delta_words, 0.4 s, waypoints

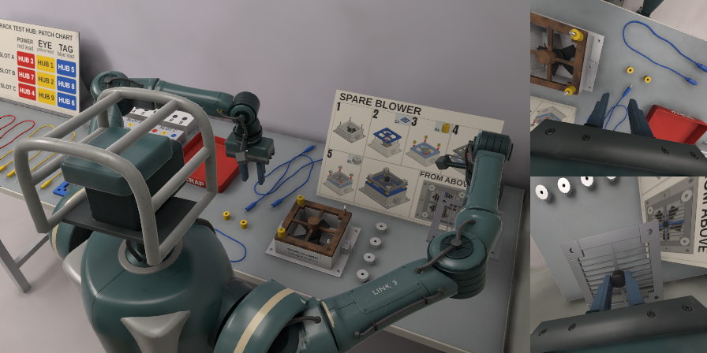R 398 823 746, 0 100 1, 43 -1 90, 22. L -88 815 922, 0 100 0, -93 0 37, 34. Base. Camera 968, -5 66 75, 100 7 0

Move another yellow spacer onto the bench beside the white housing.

R up 1 close 9 L right 96 down 10 near 10 tipaway 0 B500500500
